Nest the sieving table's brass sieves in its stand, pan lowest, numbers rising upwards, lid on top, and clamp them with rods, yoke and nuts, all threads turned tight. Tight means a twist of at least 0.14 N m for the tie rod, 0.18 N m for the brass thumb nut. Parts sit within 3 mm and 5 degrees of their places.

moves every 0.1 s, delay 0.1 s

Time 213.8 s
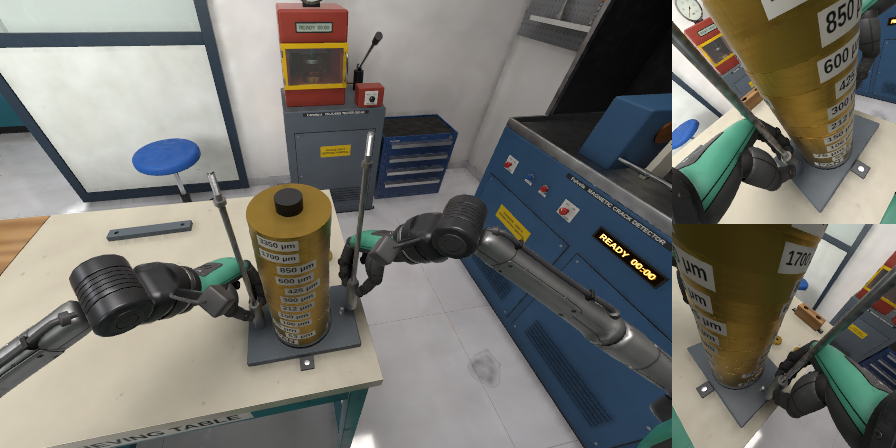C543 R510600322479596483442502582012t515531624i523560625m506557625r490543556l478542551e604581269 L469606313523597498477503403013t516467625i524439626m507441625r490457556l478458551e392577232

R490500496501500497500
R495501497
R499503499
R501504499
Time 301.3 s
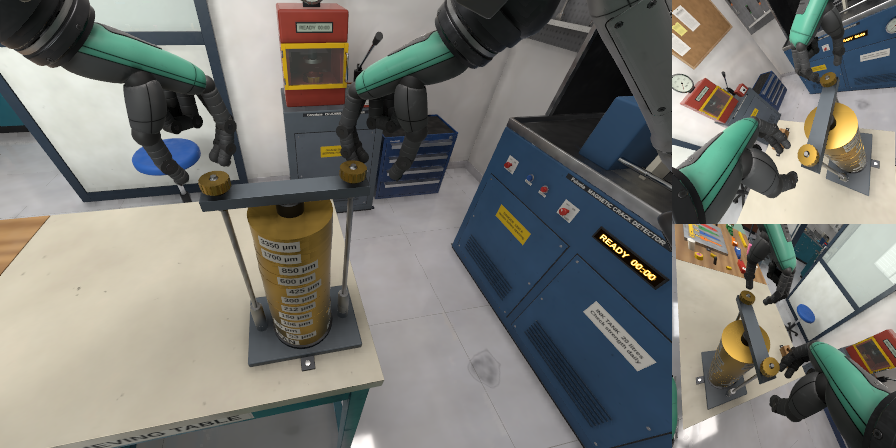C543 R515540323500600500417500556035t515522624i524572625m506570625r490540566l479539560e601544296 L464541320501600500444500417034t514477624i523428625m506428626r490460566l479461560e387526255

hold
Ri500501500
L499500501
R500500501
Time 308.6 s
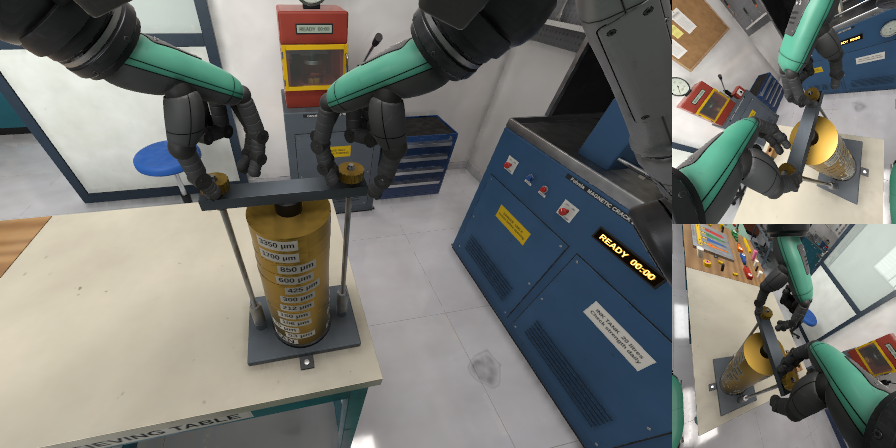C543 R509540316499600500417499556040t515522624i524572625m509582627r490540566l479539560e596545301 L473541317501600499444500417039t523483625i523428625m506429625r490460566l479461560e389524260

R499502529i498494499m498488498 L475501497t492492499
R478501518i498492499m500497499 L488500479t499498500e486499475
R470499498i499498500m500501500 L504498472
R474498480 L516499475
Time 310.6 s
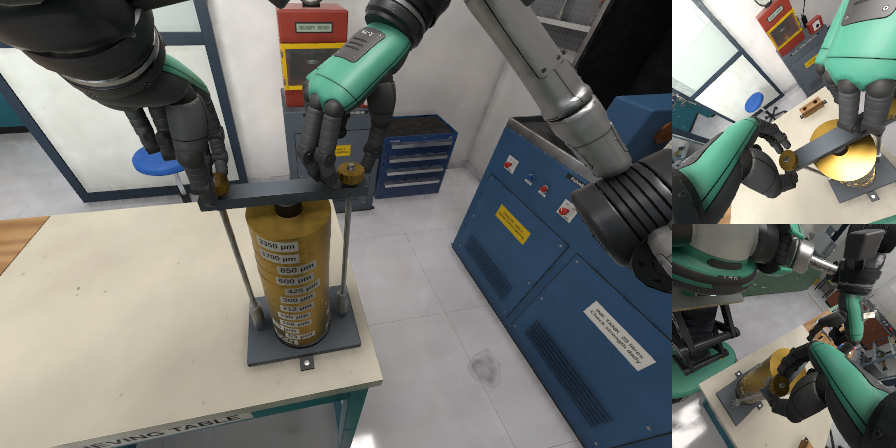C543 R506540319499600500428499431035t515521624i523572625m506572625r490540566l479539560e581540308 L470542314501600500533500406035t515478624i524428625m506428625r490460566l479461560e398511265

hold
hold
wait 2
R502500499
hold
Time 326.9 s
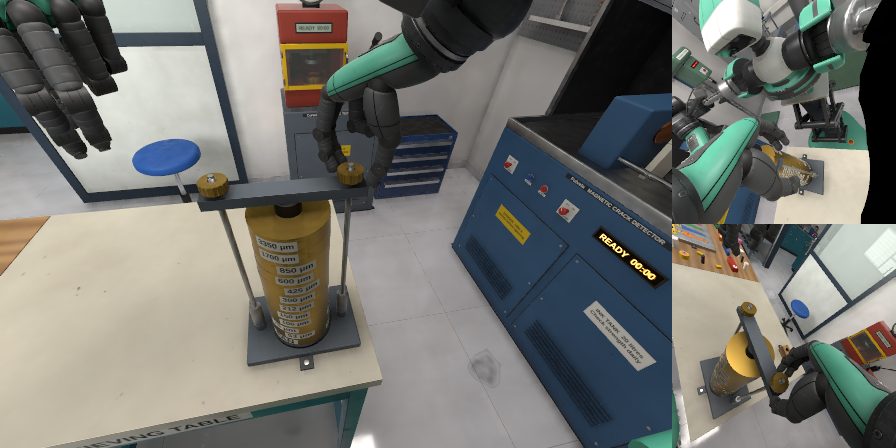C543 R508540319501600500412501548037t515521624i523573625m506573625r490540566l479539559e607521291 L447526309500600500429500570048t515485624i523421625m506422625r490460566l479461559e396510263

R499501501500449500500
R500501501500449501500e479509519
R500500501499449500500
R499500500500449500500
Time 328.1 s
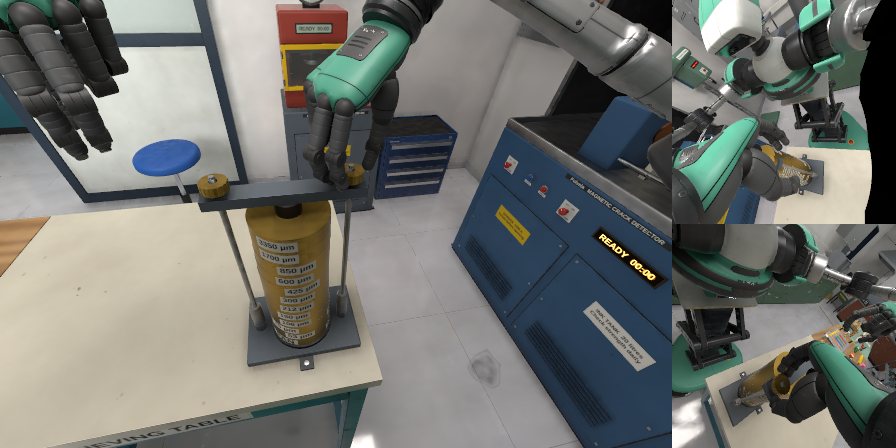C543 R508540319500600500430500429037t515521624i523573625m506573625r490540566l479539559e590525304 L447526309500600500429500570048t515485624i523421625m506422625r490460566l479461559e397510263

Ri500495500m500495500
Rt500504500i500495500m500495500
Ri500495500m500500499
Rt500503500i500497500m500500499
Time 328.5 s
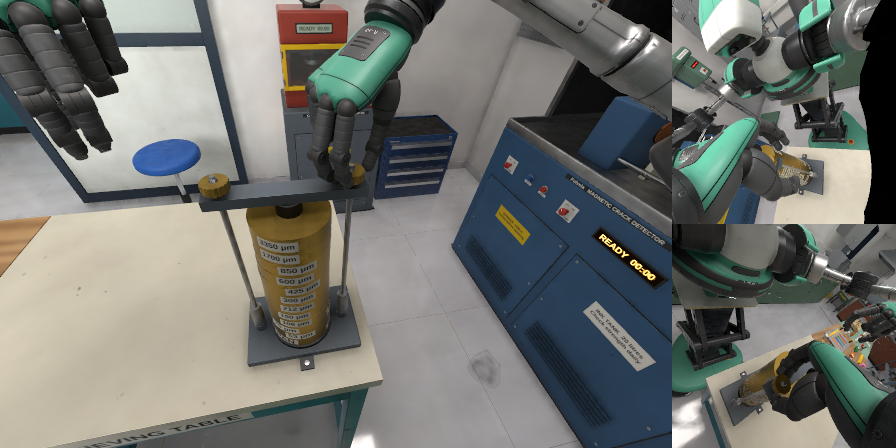C543 R508540319500600500430500429028t515525624i524567626m506569626r490540566l479539559e590525304 L447526309500600500429500570048t515485624i523421625m506422625r490460566l479461559e397510263

Rt500503500i500500499
Rt500504500
hold
Rt500499500
Rt501514496i499492499m500492498r500500499l500500499
Rt503530488i498484495m499485494r500500497l500500497
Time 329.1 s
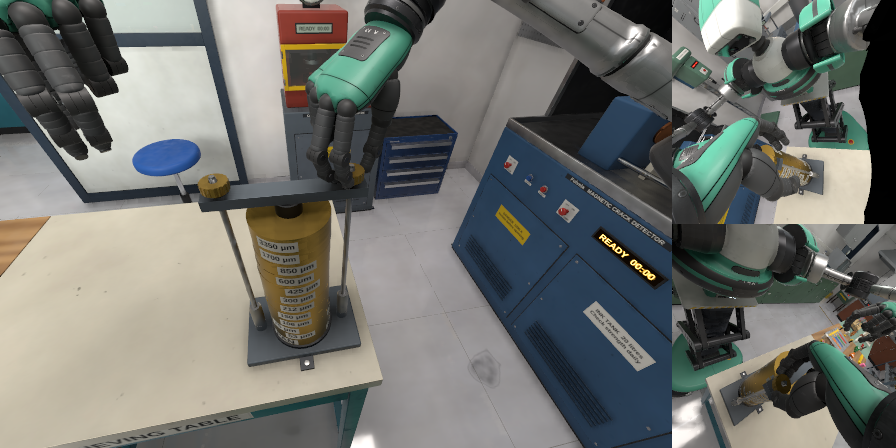C543 R508540320500600500430500429025t515529624i524567625m506570625r490540566l479539559e590525304 L447526309500600500429500570048t515485624i523421625m506422625r490460566l479461559e397510263

Rt505539480i497479492m499480491
Rt504538481i497481493r500500497l501500497
Ri497481493m500479491r500500497
Rr500500497l501501498
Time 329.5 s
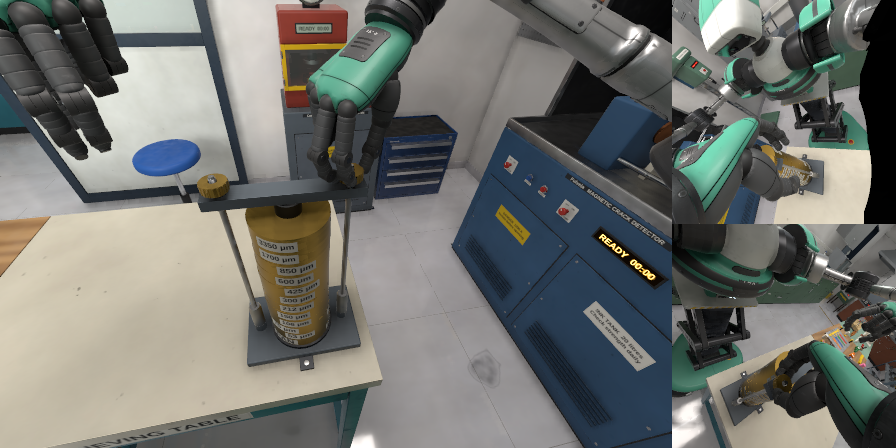C543 R508540319500600500430500429019t515532623i524564625m505569625r490540562l479539556e590525304 L447526309500600500429500570048t515485624i523421625m506422625r490460566l479461559e396510263

Rr500500497l500500498
Rt503529487i497487495m499484494
Rt501510497i499496499m500494498r500500501l500500501
Rt500499500i500501500m500501500
Rt500499500i500501500
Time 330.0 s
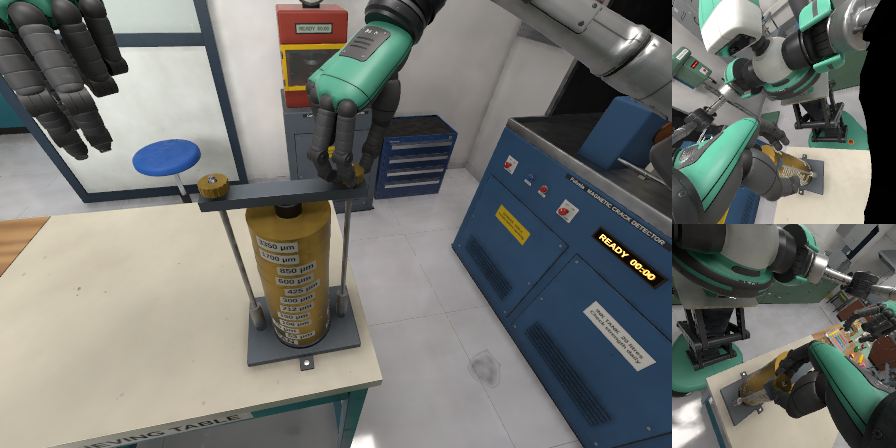C543 R508540319500600500430500429021t515531624i525564625m506569625r491540560l479539554e590525304 L447526309500600500429500570048t515485624i523421625m506422625r490460566l479461559e396510263

Rt500499500i500501500m500502500
Rt500499500i500502500m500502500
Rt500497500i500504500m500504500
Rm500502500
Rt500497500m500499500
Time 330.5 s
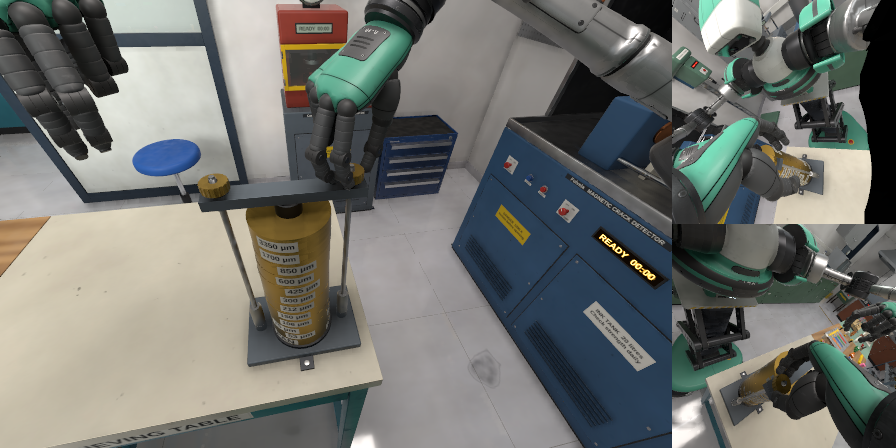C543 R508540320500600500430500429029t515527624i525568625m506573625r491540561l479540555e590525304 L447526309500600500429500570048t515485624i523421625m506422625r490460566l479461559e397510263

Rt500496500i499501500r500500502l500500502
Rm500498500l500500503
Ri499501500r500500502
Rr500500502l500500502
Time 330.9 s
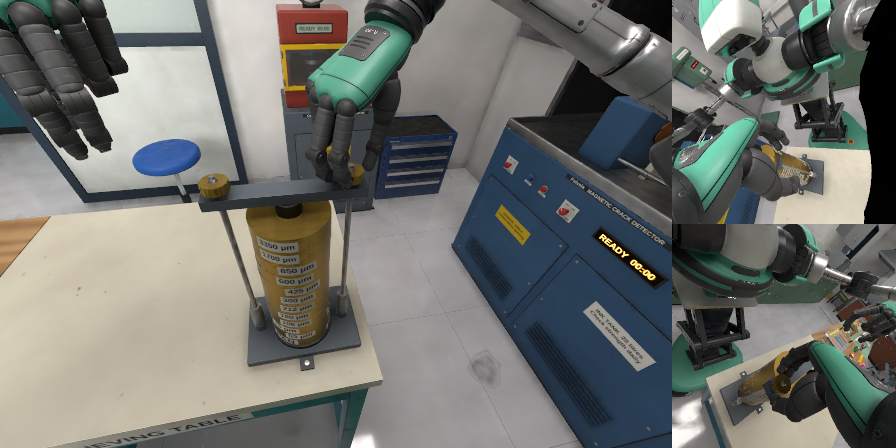C543 R508540320500600500430500429032t515523624i524570625m506571625r491540563l479539558e590525304 L447526309500600500429500570048t515485624i523421625m506422625r490460566l479461559e397510263

hold
Rr500500502l500500501
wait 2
R499500501t500501500i500499500m500498500l500500501
Rt500504500i500497500m500496500
Ri500497500m500496500
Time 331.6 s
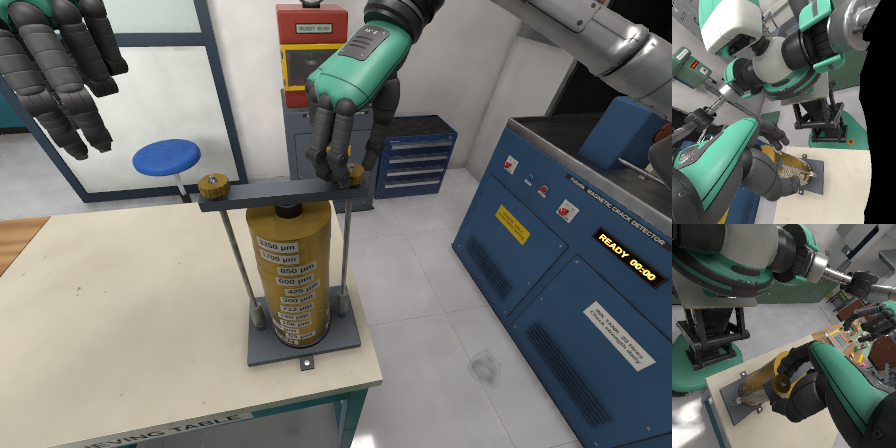C543 R508540320500600500430500429030t515524624i524569625m506570625r491540566l478539560e590525304 L447526309500600500429500570048t515485624i523421625m506422625r490460566l479461559e397510263

Ri500496500m500501500
Rt500503501m500501500
Ri500501501
Rt500504500i500502500
Rt500501500i500499500
Rt501514496i499491498m500492498r499501499l501500499
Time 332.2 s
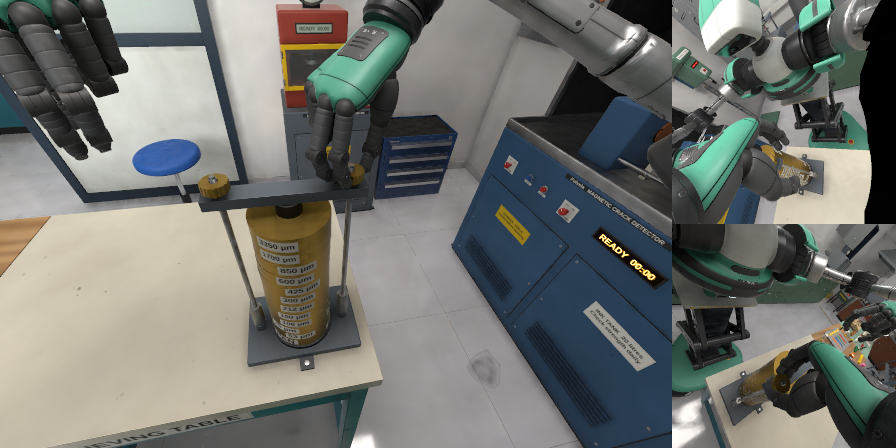C543 R508540320500600500430500429026t515529625i524569626m506570625r491540566l478539560e590525304 L447526309500600500429500570048t515485624i523421625m506422625r490460566l479461559e397510263

Rt502524491i498486496m500487495r500500497l501500497
Rt501521493i498488497m500489496r500500497
Rt502524490i498487496m500488495r500500497l501500497
Rt502528488i498485495m499486494r500500497
Rt503529488r500500497l500500498
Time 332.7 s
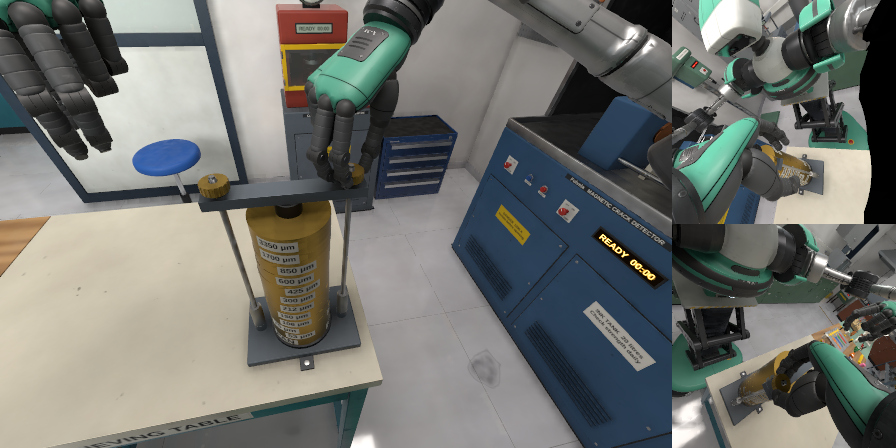C543 R508540320500600500430500429022t516531624i524566625m506568625r490540562l479540557e590525304 L447526309500600500429500570048t515485624i523421625m506422625r490460566l479461559e397510263

Rr500500497l500500498
Rt504535484i498482494m500483493r500500497l500500498
R499499500500504500500t504538481i497480493m500481492l500501498
R499499500500508500500r499501498l500501498
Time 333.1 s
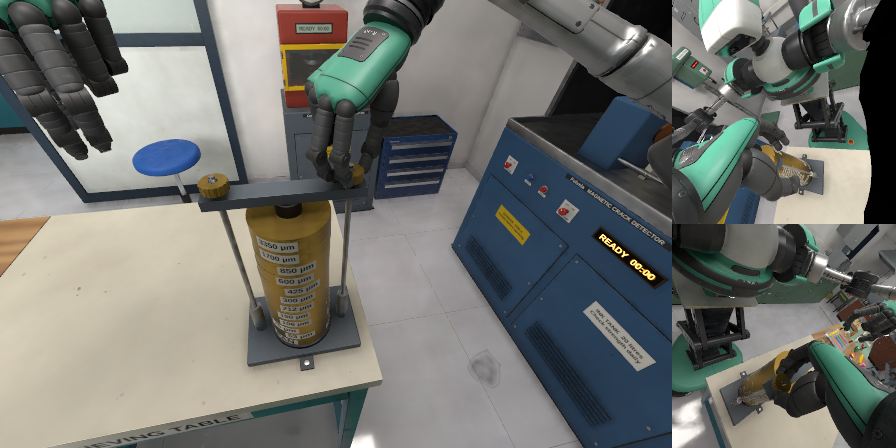C543 R508540320500600500430500429020t516531624i525565625m506568625r491540558l479540554e590525304 L447526309500600500429500570048t515485624i523421625m506422625r490460566l479461559e397510263

R499499501501512500500t505538480m500480491l500501498
R499499501501515500500r500501499
R498499501500518500500e513496492
R498499502500519500500r500502499l500501499
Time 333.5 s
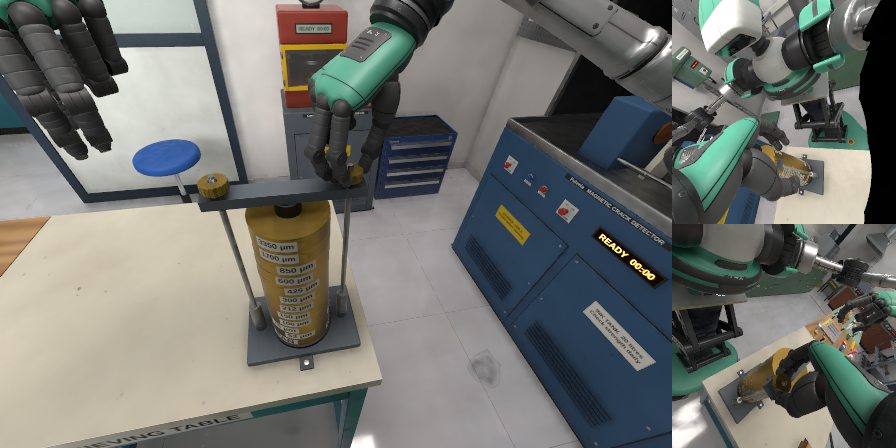C543 R508541320500600500420500440020t513532624i524565625m507569625r490541557l478541552e593525302 L447526309500600500429500570048t515485624i523421625m506422625r490460566l479461559e396510263

R499498502500515500500
R499498502500510501500t510538480
R499499502501508501500
R499499502501508500500
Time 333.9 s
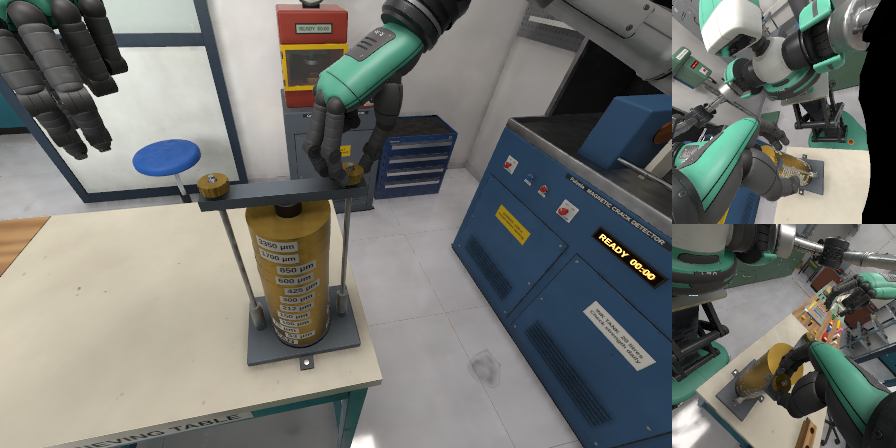C543 R508540320500600499409500457020t510532623i524564625m507569625r490542556l478542551e598524300 L447526309500600500429500570048t515485624i523421625m506422625r490460566l479461559e396510263

R499498502500507500500t513538481r500501500
R499498502500508500500
R499498502501513500500
R500500501500497500500t514538480
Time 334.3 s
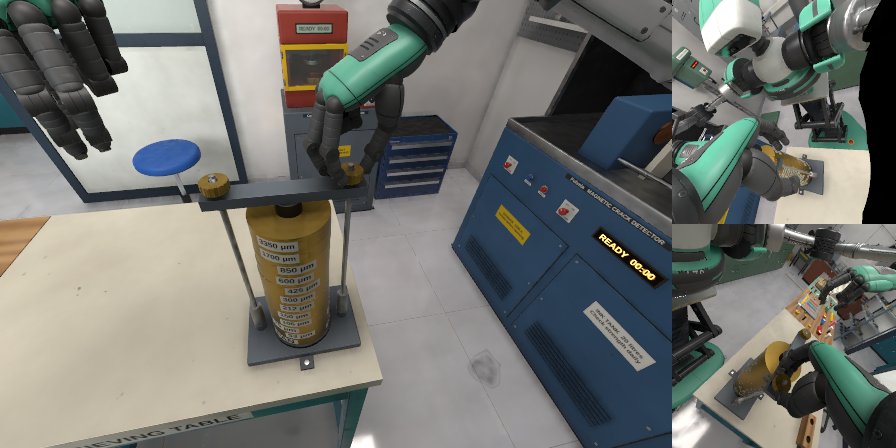C543 R508540319500600499406500466020t510532623i525564625m507569625r490543556l478542551e600524298 L447526309500600500429500570048t515485624i523421625m506422625r490460566l479461559e397510263

hold
hold
Rt514539480
hold
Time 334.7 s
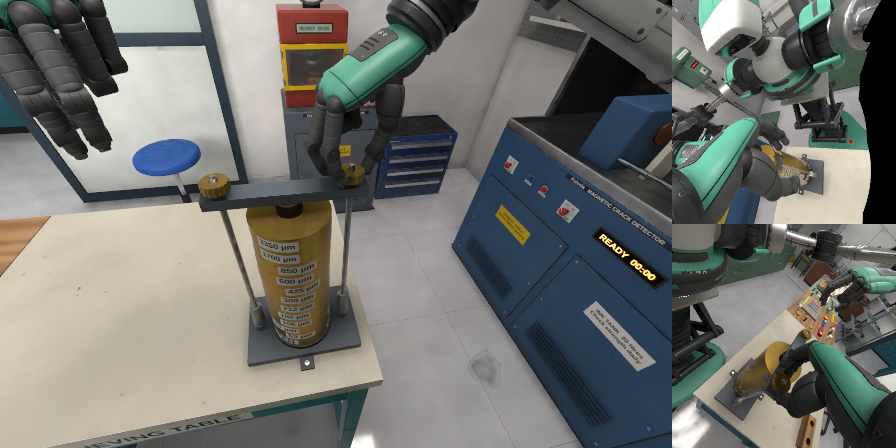C543 R508540319500600499407500463020t512532624i525565625m507568625r490543556l478542551e599525299 L447526309500600500429500570048t515485624i523421625m506422625r490460566l479461559e397510263

R500500500501504500500
R500500501501510500500t515539479i496480492
R500500501501512500500
hold
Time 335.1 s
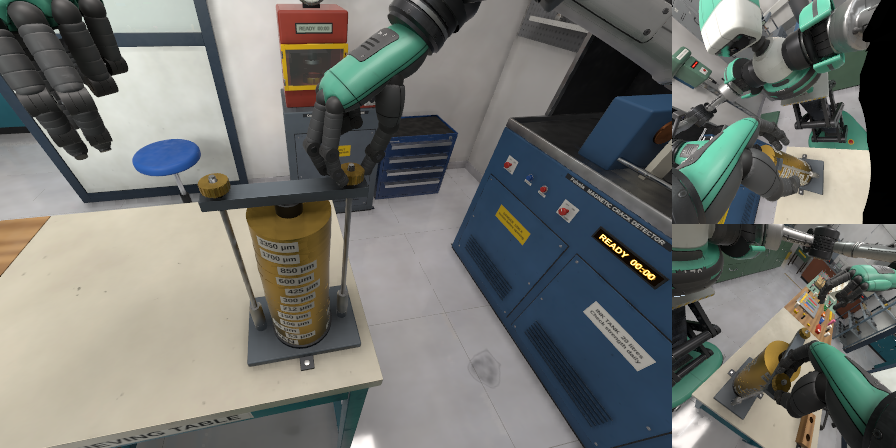C543 R508540319500600500405500469020t512532624i525565625m507569625r490543556l478542551e600524298 L447526309500600500429500570048t515485624i523421625m506422625r490460566l479461559e397510263

hold
hold
Rt513530487i497485495m498484494
Rt505511497i499495498m499494498
Rt500499500i500501500m501500500
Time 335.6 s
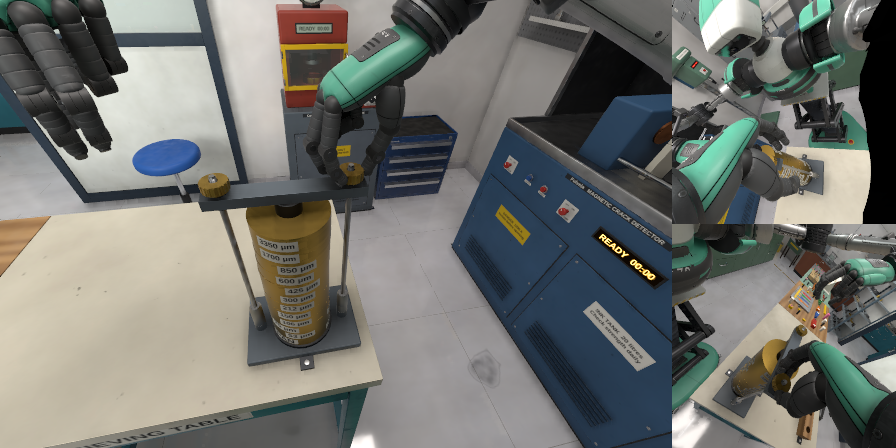C543 R508541319500600500404500474020t511532624i525565625m506569625r490543556l478542551e601524297 L447526309500600500429500570048t515485624i523421625m506422625r490460566l479461559e397510263

Rt500499500i499501500m501501500
Rt500498500i499502500m500501500
Rt501498500i499502500m500502500
Rt501494500i500505500m500506500r500499501l500499501
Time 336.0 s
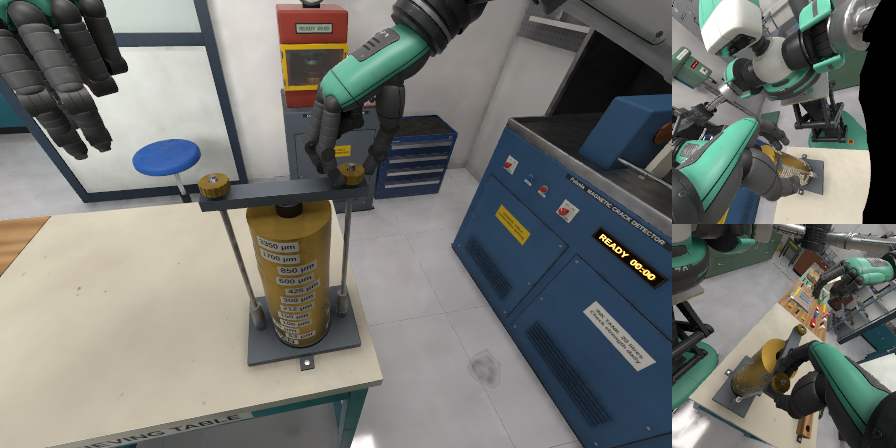C543 R508541320500600500403500475026t511529624i525568625m507571625r490543556l478542551e601524297 L447526309500600500429500570048t515485624i523421625m506422625r490460566l479461559e397510263

R500499500t502487500i499511500m500511500r500500503
Rt503488500i499512500r500499504l501498505
Ri499506500m499504500r500497505l501499503
Ri499500500m499499500r500498506l501498504
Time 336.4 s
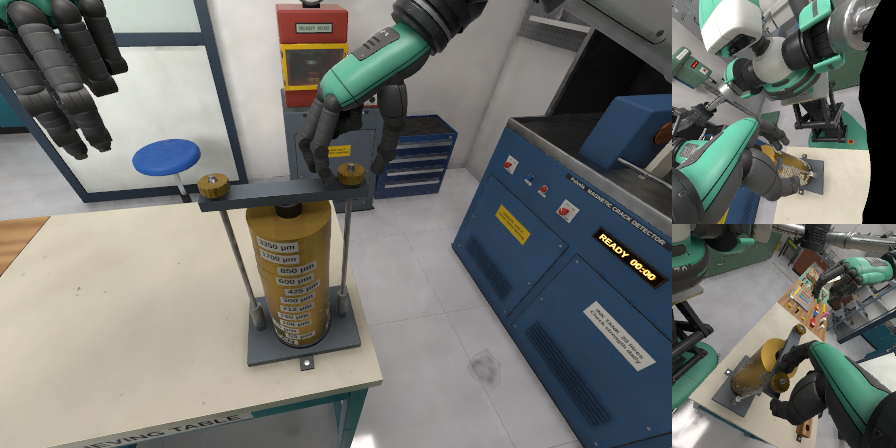C543 R508540320500600500403500475049t514517624i524580625m507581625r490542560l478540554e601524297 L447526309500600500429500570048t515485624i523421625m506422625r490460566l479461559e397510263

Ri500498500m499497500l500499504
Rr500501503
Rr500500502l500500503
R500498500
R500495500
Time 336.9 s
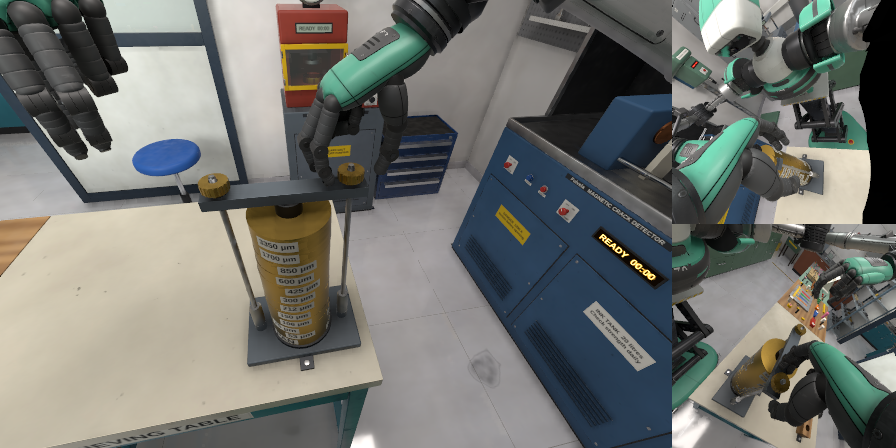C543 R508540320500600500403500475049t514515624i524579625m506579625r490540566l479539559e601524297 L447526309500600500429500570048t515485624i523421625m506422625r490460566l479461559e397510263

R500490499
R501483499
R504478500e499489499
R513478502
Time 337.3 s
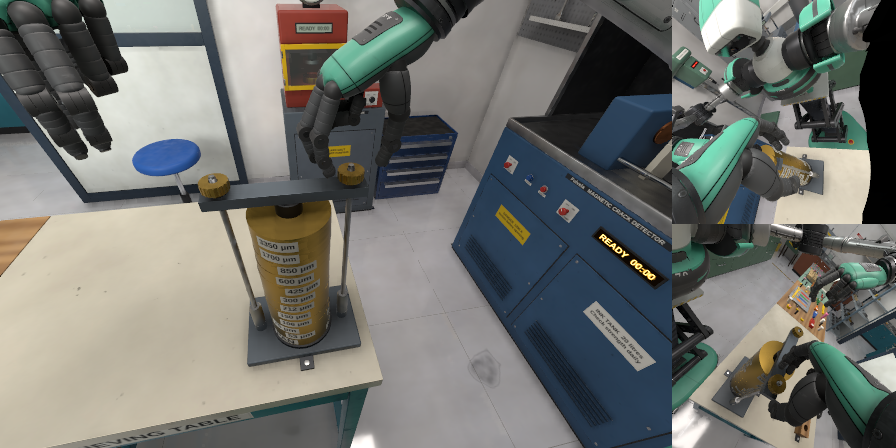C543 R508535319500600500403500475049t514515624i524579625m506579625r490540566l479539560e600521297 L447526309500600500429500570048t515485624i523421625m506422625r490460566l479461559e397510263

R523481504
R533485505
R538488505
R536489505
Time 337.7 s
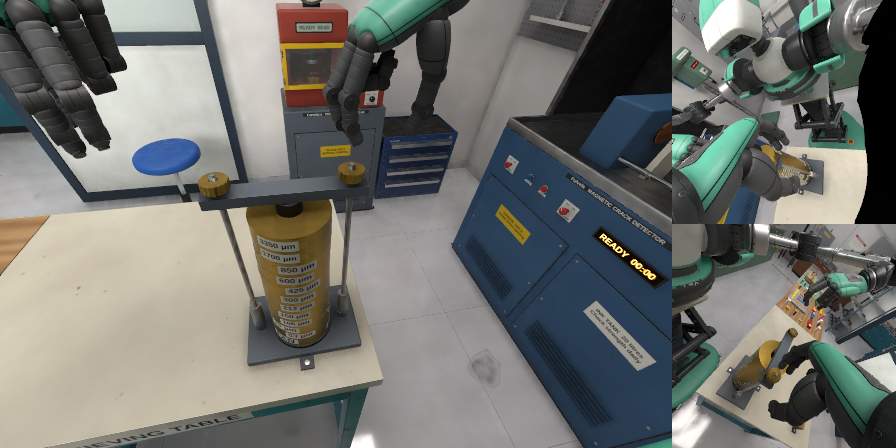C543 R519528321500600501403500475049t514515624i524579625m506579625r490540566l479539560e605521293 L447525309500600500429500570048t515485624i523421625m506422625r490460566l479461559e397510263

R531491505
R522494503
R513496502
R505498501
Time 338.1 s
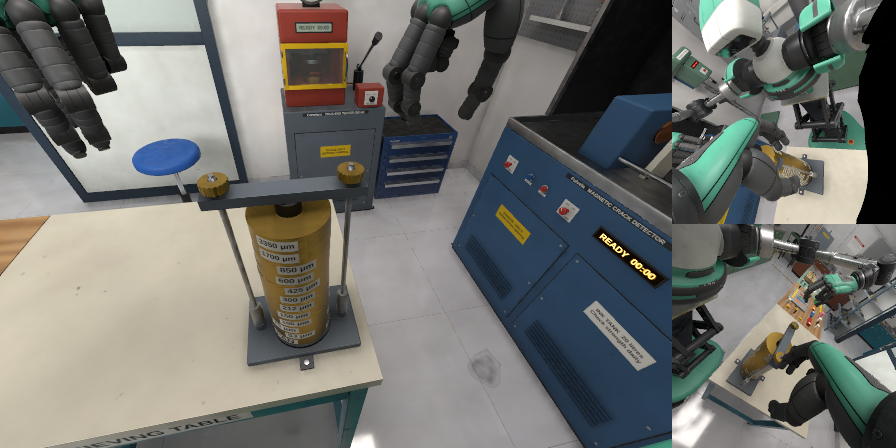C543 R530524323500600501403500475049t514515624i524579625m506579625r490540566l479539560e608521290 L447525309500600500429500570048t515485624i523421625m506422625r490460566l479461559e397510263

hold
hold
hold
hold
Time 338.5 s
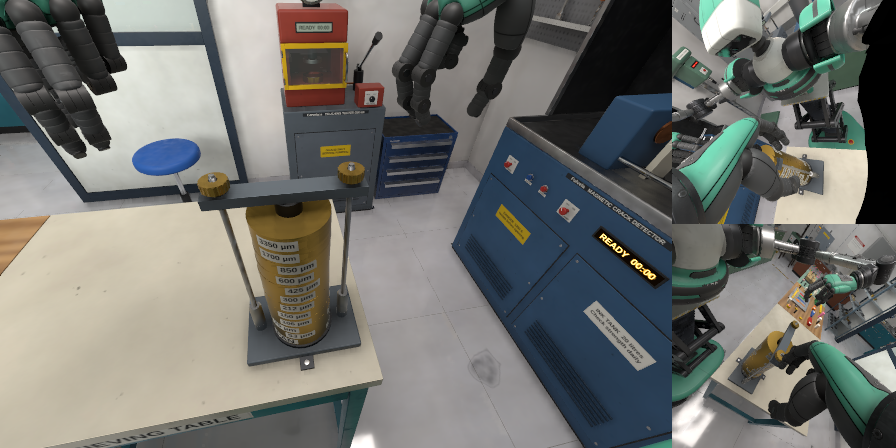C543 R531524324500600501403500475049t514515624i524579625m506579625r490540566l479539560e609521290 L447525309500600500429500570048t515485624i523421625m506422625r490460566l479461559e397510263

hold
hold
hold
hold
